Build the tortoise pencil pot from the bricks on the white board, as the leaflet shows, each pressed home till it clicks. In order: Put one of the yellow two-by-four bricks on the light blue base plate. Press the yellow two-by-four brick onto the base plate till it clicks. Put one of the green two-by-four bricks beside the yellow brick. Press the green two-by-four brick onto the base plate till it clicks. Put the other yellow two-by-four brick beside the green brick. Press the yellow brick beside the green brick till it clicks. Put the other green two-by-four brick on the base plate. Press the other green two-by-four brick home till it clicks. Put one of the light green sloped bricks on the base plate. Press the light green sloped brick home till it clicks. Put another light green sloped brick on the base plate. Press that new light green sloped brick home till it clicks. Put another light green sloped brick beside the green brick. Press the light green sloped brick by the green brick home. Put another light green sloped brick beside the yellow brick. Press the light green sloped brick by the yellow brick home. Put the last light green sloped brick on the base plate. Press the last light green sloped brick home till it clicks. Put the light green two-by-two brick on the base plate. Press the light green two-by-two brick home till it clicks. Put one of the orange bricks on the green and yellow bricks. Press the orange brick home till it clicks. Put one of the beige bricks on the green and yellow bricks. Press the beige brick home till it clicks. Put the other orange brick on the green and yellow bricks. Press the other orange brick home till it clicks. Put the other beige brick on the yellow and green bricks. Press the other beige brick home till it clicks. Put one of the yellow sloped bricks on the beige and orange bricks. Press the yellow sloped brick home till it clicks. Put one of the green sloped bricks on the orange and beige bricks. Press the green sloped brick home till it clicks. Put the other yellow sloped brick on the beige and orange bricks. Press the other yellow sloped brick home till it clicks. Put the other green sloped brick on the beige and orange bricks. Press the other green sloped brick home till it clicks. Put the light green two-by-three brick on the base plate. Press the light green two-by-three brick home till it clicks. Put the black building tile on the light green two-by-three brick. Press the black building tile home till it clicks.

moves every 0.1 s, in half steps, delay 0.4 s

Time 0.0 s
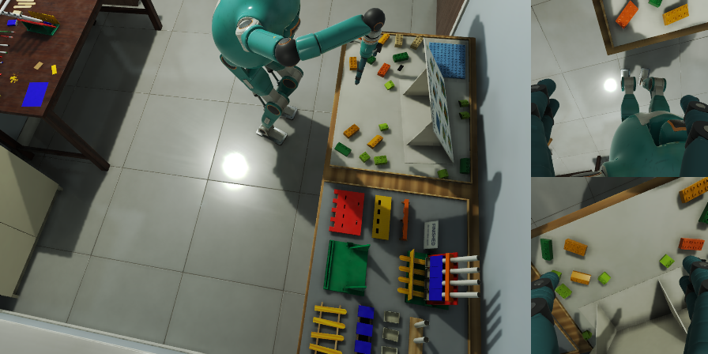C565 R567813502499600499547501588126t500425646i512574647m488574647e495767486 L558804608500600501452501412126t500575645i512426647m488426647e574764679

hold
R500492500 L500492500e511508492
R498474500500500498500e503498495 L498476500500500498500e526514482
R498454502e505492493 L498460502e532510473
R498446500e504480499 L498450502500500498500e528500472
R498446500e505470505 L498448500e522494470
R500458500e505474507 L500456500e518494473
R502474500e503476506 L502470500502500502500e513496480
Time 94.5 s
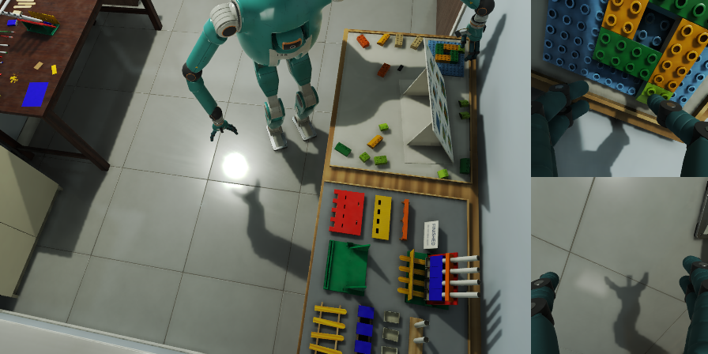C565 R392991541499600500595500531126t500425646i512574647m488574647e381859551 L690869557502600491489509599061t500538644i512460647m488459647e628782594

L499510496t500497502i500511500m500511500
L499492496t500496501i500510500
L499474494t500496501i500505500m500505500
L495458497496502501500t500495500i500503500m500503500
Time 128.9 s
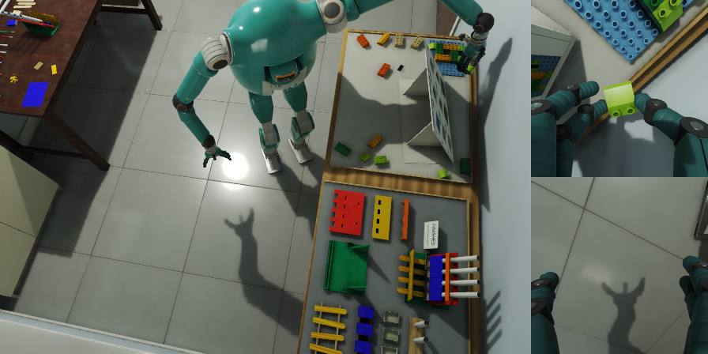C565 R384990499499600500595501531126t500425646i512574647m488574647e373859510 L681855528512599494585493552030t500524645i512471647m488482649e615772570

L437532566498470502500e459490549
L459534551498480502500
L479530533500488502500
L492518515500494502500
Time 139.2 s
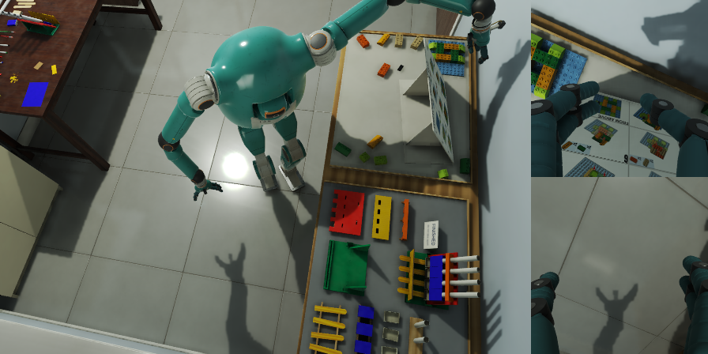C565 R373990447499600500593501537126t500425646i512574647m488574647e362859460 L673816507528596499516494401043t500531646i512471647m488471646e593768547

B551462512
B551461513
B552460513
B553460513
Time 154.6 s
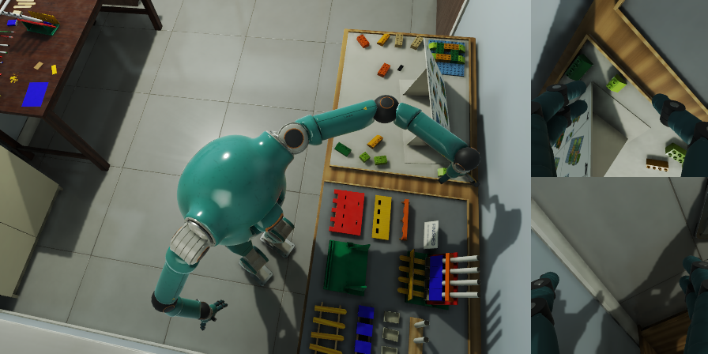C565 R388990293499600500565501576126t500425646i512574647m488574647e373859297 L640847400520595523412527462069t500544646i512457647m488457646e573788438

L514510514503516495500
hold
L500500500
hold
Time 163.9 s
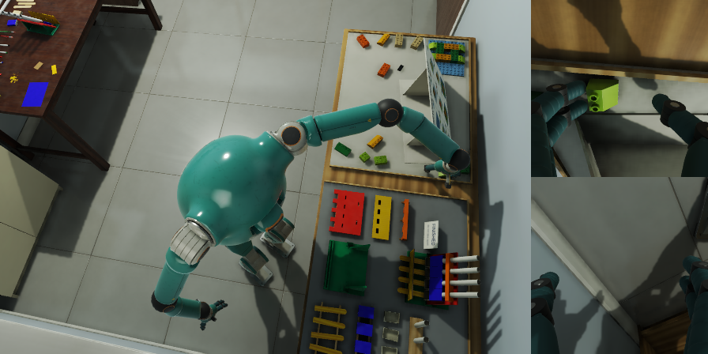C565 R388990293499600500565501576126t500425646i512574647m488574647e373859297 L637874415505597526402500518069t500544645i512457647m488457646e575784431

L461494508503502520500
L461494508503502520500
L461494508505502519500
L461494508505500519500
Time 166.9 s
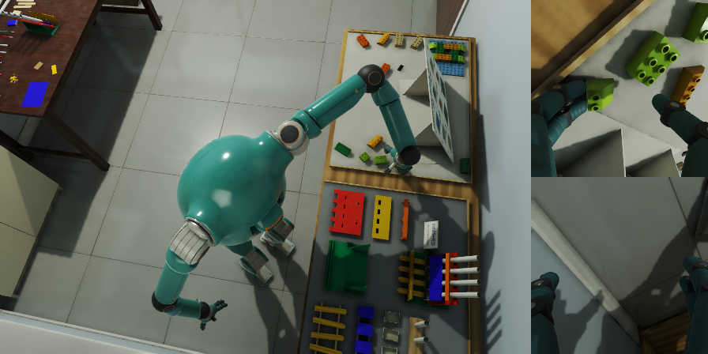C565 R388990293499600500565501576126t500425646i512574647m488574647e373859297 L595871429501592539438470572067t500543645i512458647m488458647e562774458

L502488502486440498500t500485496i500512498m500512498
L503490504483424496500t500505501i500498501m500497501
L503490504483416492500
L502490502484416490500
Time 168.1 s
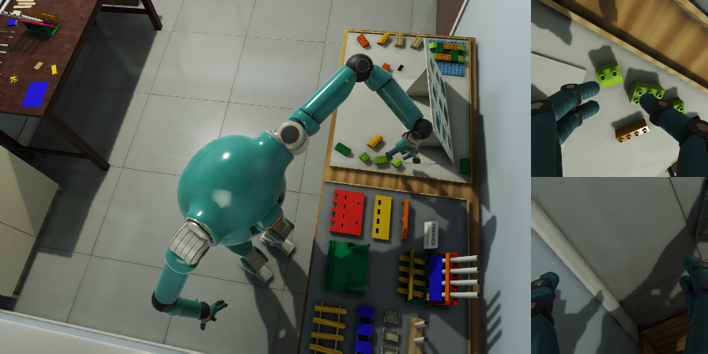C565 R388990293499600500565501576126t500425646i512574647m488574647e373859297 L597862428487599506405490469042t500530645i512471647m488470646e553772470

L502504500501480496500
hold
hold
L498514502498506500500
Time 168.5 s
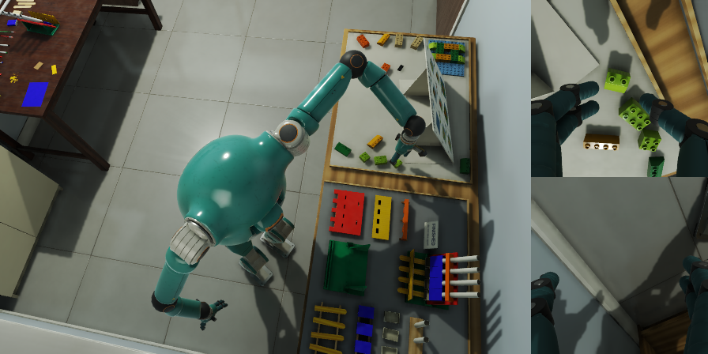C565 R388990293499600500565501576126t500425646i512574647m488574647e373859297 L598863428498600500432499427043t500530645i512471647m488470646e549773474

L497528507498510500500
L497538507
L498540502500504500500
L500532500
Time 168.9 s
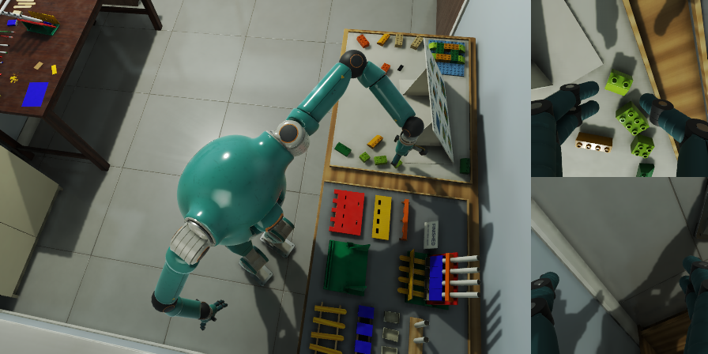C565 R388990293499600500565501576126t500425646i512574647m488574647e373859297 L598864428500600501439501421043t500530645i512471647m488470646e549773474

L500522500
L500512500
hold
hold
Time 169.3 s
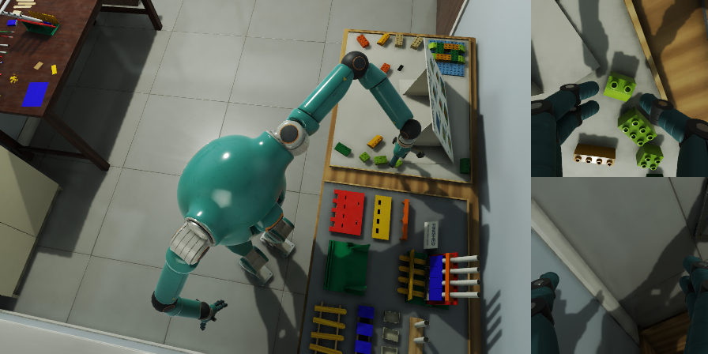C565 R388990293499600500565501576126t500425646i512574647m488574647e373859297 L598871428500600500435500424043t500530645i512471647m488470646e551773472

hold
Lt500494500i500512501
hold
Li500513500
Li500515498
Lt500498500i500515497
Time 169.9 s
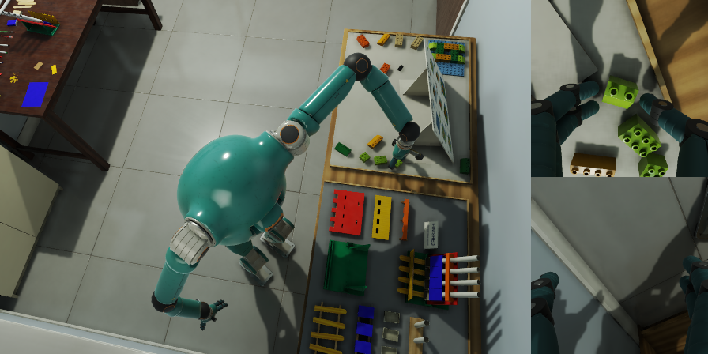C565 R388990293499600500565501576126t500425646i512574647m488574647e373859297 L598874428500600500435500424043t500530645i512471647m488470646e552773471

Lt500496500i500515497
Lt500492499i500517496
Lt500489498
Lt500485497i500515495
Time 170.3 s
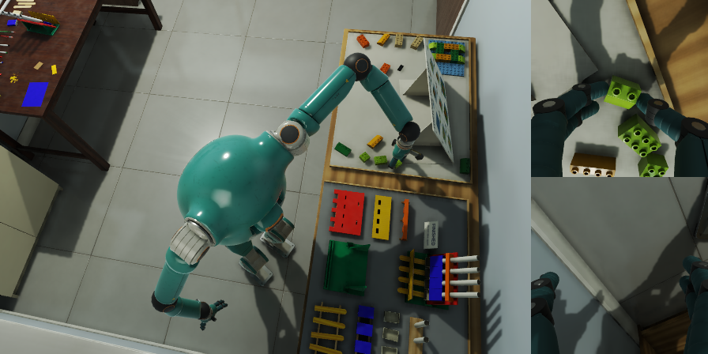C565 R388990293499600500565501576126t500425646i512574647m488574647e373859297 L598874428500600500435500424033t500526646i512482648m488470646e552773471

Lt500482495
hold
L500502502
L500500502
L500490502
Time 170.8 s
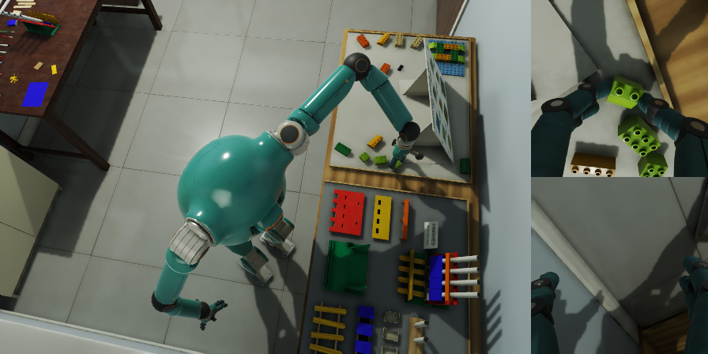C565 R388990293499600500565501576126t500425646i512574647m488574647e373859297 L598874428500600499435500424032t500527647i512485649m488470646e552773471

L498478502
L493462505500502500500
L484450513500506500500
L462444530500514502500e443504549
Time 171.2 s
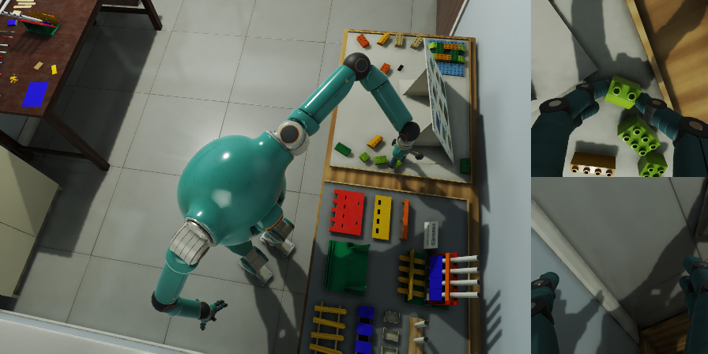C565 R388990293499600500565501576126t500425646i512574647m488574647e373859297 L598873428500600500435500424030t500524646i512482650m488470646e552773471

L445444549500518502500e420510562
L433454565500520500500e404512565
L428468573500522500500e397510558
L430484571500520502500e404508545
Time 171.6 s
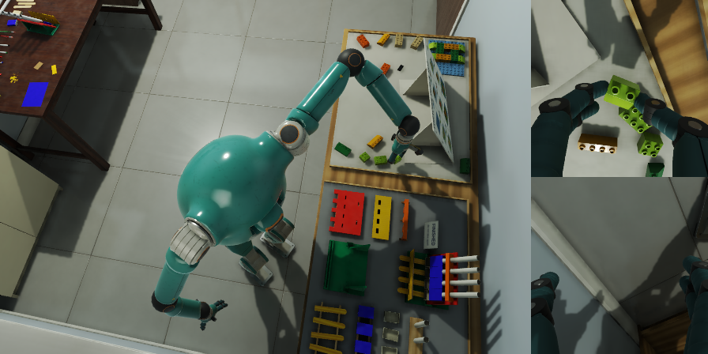C565 R388990293499600500565501576126t500425646i512574647m488574647e373859297 L595864431500600500432500426030t500523646i512482650m488470646e547773475

L437492564500516502500e414496531
L454496547500510500500e438480515
L468498533500506500500e460472504
L484500516e482482499
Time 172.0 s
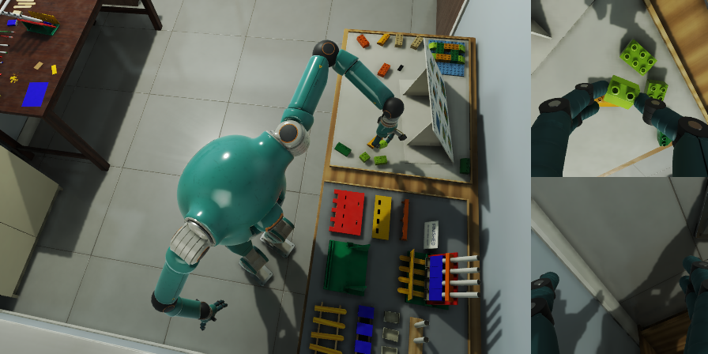C565 R388990293499600500565501576126t500425646i512574647m488574647e373859297 L581856445500600500422500438030t500523646i512482650m488470646e527775488

hold
hold
hold
hold
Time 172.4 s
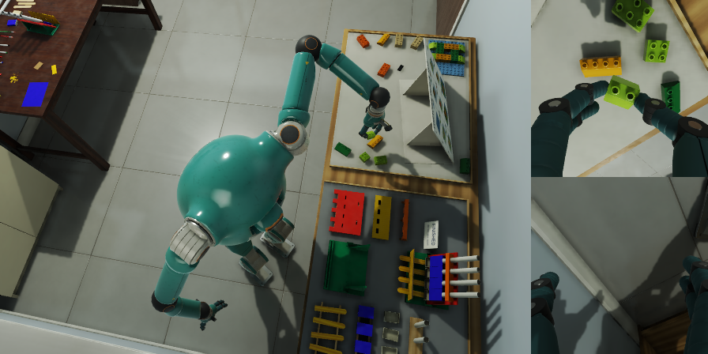C565 R388990293499600500565501576126t500425646i512574647m488574647e373859297 L572855454500600500418500443030t500523646i512482650m488470646e513772493

B499501499
B497503498
B495506497
B492508496
L500500502 B490510495
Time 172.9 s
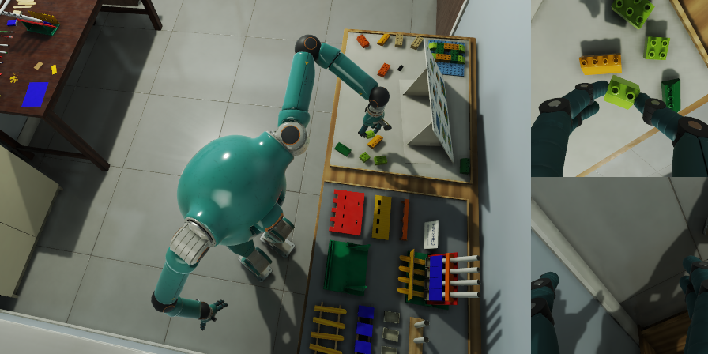C565 R388990293499600500565501576126t500425646i512574647m488574647e373859297 L571855454500600500418499443030t500523646i512482650m488470646e512771493

B488513494
B486515492
B484517491
B482520490
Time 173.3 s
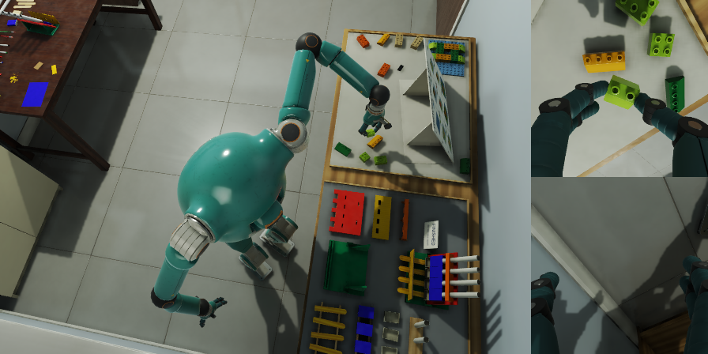C565 R387990297499600500566501575126t500425646i512574647m488574647e372859300 L572855456499600500417499444030t500523646i512482650m488470646e513771495

B480522489
B478524488
B476525487
B474527486
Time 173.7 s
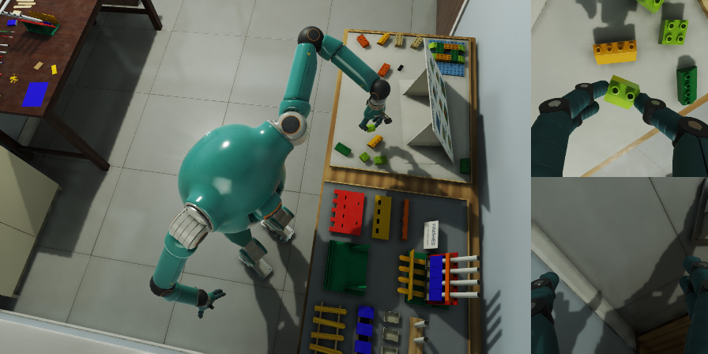C565 R385990308499600500568501573126t500425646i512574647m488574647e370859310 L573855463500600500416499446030t500523646i512482650m488470646e515771502

B473529485
B471531484
B470533483
B469534482
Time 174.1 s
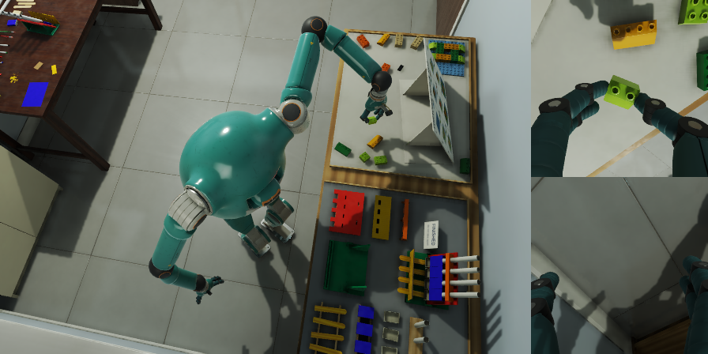C565 R381990324499600500571501571126t500425646i512574647m488574647e367859327 L576855472499600500414499449030t500523646i512482650m488470646e519771513

B468535482
B467536482
B465538481
B464539480
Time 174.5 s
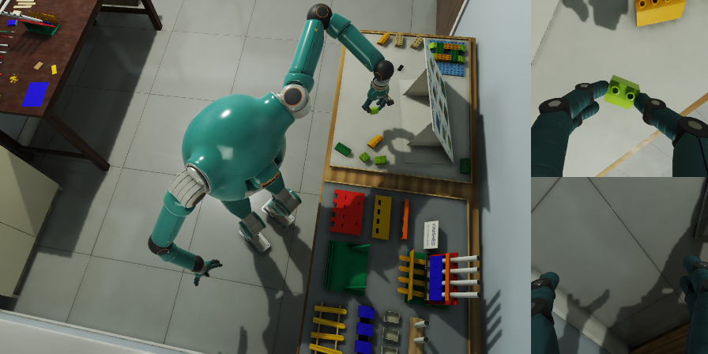C565 R378990346499600500574501567126t500425646i512574647m488574647e364859348 L580855484500600500411499454030t500523646i512482650m488470646e524771527

B464539480
B463540479
B463541479
B463541479
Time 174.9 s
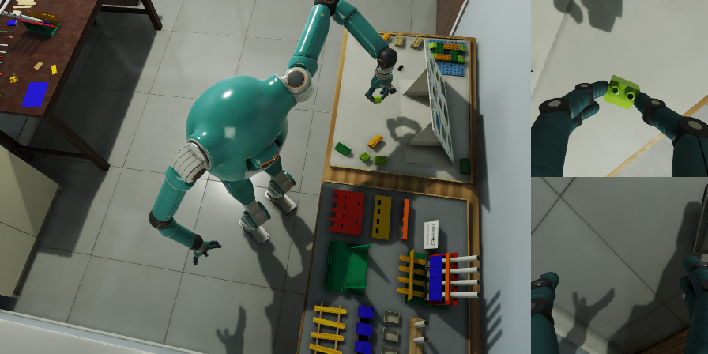C565 R376990371499600500578501563126t500425646i512574647m488574647e362859374 L585855498499600500409499459030t500523646i512482650m488470646e532771544

B462541479
B462542479
B462542479
B462542479
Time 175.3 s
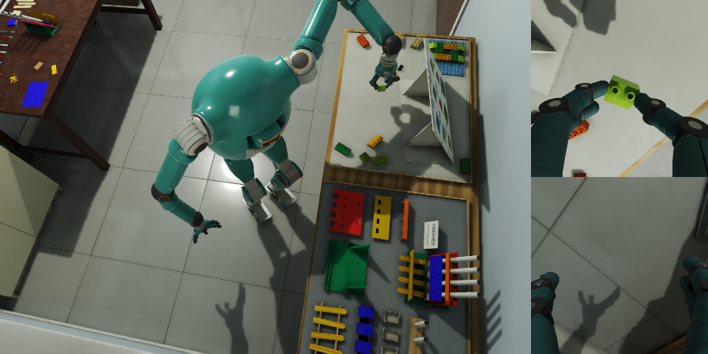C565 R375990399499600500581501558126t500425646i512574647m488574647e361859402 L591855512500600500407499464030t500523646i512482650m488470646e541771561

B462541479
B463540479
B463540479
B464540480
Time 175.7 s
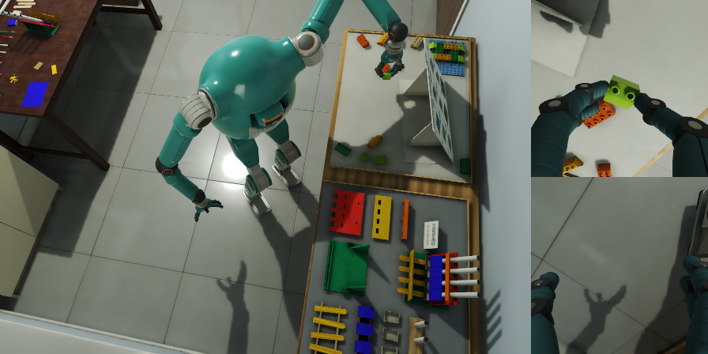C565 R375990428499600500585501553126t500425646i512574647m488574647e362859432 L599855527499600500404499470030t500523646i512482650m488470646e552771579

B464539480
B466537481
B467536481
B468535482
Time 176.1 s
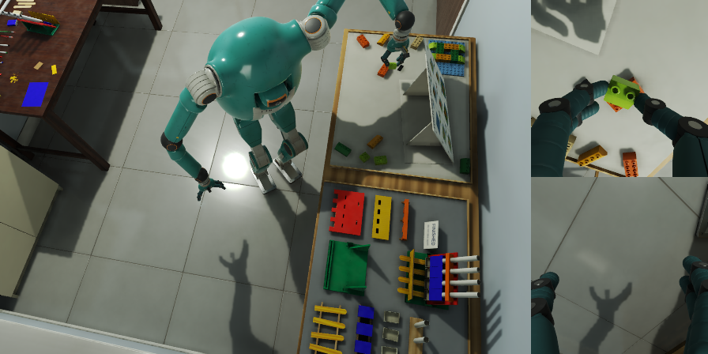C565 R378990456499600500588501547126t500425646i512574647m488574647e365859461 L607855540499600500403499476030t500523646i512482650m488470646e564771596

B469534483
B470533483
B471531484
B473529485
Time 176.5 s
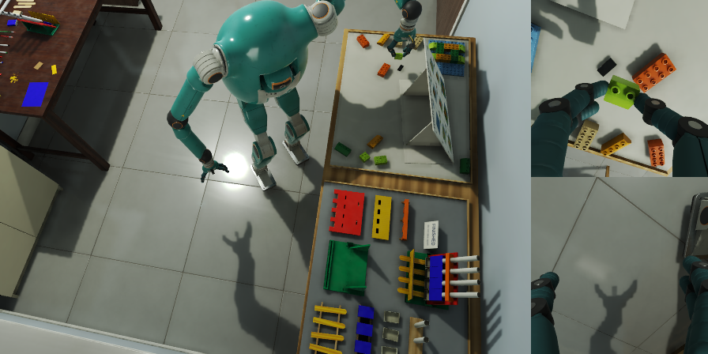C565 R382990481499600500591501542126t500425646i512574647m488574647e369859487 L615855553499600500402499482030t500523646i512482650m488470646e575771610

B475527486
B476525487
B478523488
B480522489
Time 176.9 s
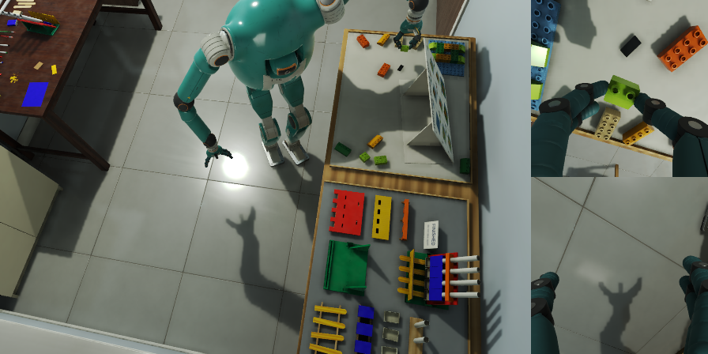C565 R386990503499600500593501538126t500425646i512574647m488574647e374859510 L623855563499600500401499487030t500523646i512482650m488470646e586771623

B482520490
B484517491
B486515492
B488513493
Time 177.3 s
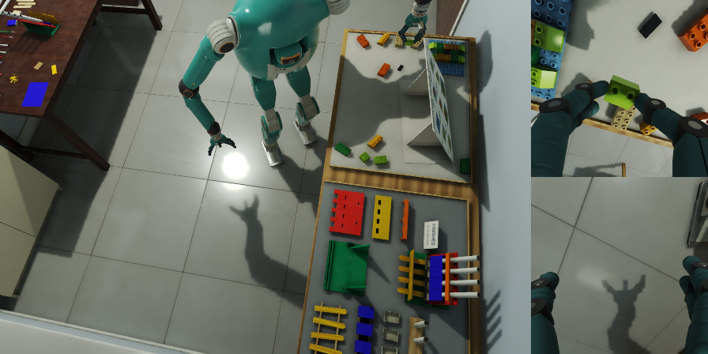C565 R390990520499600500594501534126t500425646i512574647m488574647e379859528 L629855571499600500400499491030t500523646i512482650m488470646e595771632

B490510495
B492508496
B494506497
B497503498
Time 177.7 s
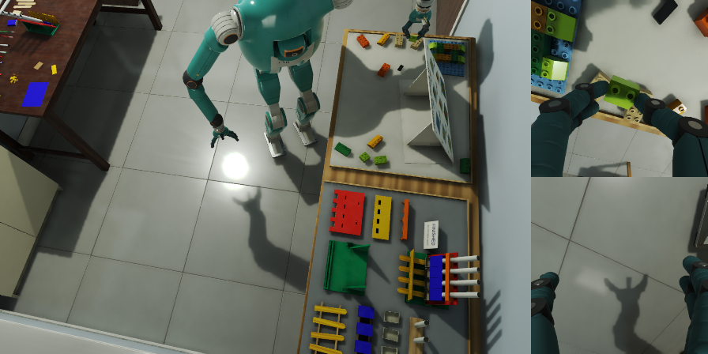C565 R394990531499600500595501532126t500425646i512574647m488574647e382859540 L634855575499600500400499493030t500523646i512482650m488470646e602771638

hold
hold
hold
hold
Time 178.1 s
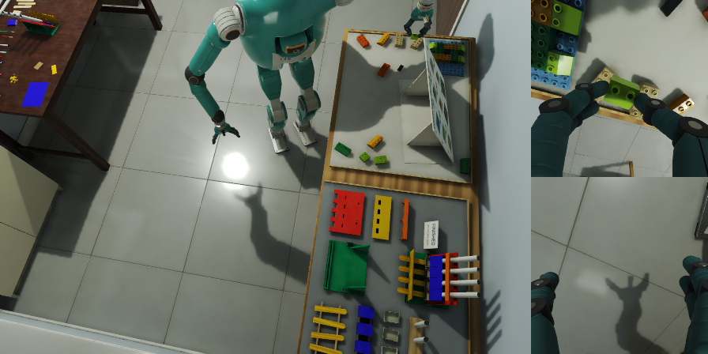C565 R395990536499600500595501531126t500425646i512574647m488574647e384859546 L636855578499600500400499495030t500523646i512482650m488470646e605771641

L523504503e506490489
L549508503500500498500e515482478
L578512505499500496500
L596514506499500494500
